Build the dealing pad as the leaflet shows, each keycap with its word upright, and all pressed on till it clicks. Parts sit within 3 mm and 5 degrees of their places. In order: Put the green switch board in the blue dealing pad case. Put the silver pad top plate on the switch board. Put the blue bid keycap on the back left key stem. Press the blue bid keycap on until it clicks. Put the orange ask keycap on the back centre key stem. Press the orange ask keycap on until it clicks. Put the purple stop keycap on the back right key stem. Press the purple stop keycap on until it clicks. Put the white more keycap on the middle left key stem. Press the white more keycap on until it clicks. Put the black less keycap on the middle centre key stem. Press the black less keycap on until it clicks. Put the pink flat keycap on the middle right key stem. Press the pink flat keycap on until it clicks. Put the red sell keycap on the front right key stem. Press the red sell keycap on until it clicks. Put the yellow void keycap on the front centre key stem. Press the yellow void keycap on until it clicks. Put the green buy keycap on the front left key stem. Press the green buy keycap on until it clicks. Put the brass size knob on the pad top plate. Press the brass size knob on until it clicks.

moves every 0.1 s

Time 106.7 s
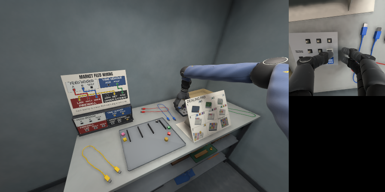C528 R585634445496600500403496478023t500478675i515523678m485523678e624524343

R498502498t500496502
R497497498
R497491498t500496502
R498488498
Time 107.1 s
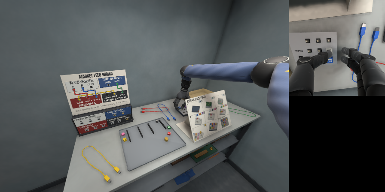C528 R584633444496600500403496478026t500474677i515523678m485523678e624524342

R499489498500500501500t500500501
Rt500501499
hold
Rt500501499
R498497499
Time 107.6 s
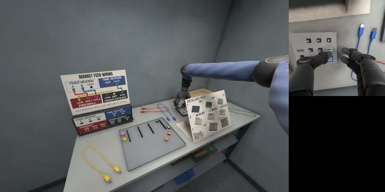C528 R584631444495600500403495478026t500475676i515523678m485523678e624523342

R492488495500499500500e491485500
R483480490500497500500e489476498
R467482481500495499500
R452493472500493499500
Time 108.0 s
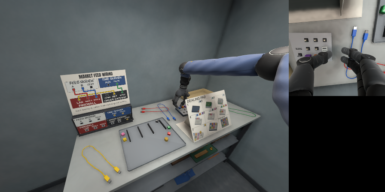C528 R577625440495600500404495474026t500475676i515523678m485523678e622515340

R445501468500491499500
R444501468500491499500e490496504
R443500468500492499500e486494505
R442499468500491499500
